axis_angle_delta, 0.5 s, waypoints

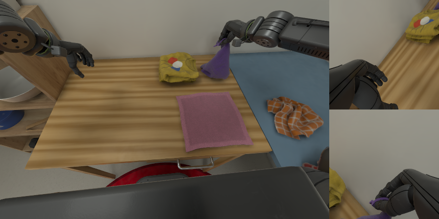R 626 -299 970, 43 9 -90, 88 17 44, 0, tips 14 32 105, 19 43 106, 1 41 106, -11 38 102, -24 39 92. L 499 226 972, 0 0 -100, -95 30 0, 44, tips 12 -11 104, 18 -68 106, 3 -68 105, -10 -68 102, -23 -70 92. Base. Head -6 57. Camera 122 -7 1265, 54 -5 -84, -10 -100 0

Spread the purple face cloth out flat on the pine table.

right position: 0.0 0.0 0.1; rotation: -0.11 0.98 -0.19 0.2; thumb: 0.2 2.5 -1.2; index: -0.3 -1.5 -0.7; middle: 0.2 -0.8 -0.4; ring: 0.0 0.0 0.0; little: 0.0 0.0 0.0
left position: 0.0 0.0 0.0; gripper: 4.4; thumb: 0.0 0.0 0.0; index: 0.0 0.0 0.0; middle: 0.0 0.0 0.0; ring: 0.0 0.0 0.0; little: 0.0 0.0 0.0
base: 0.0 0.0 0.0
head: 0.0 -0.1
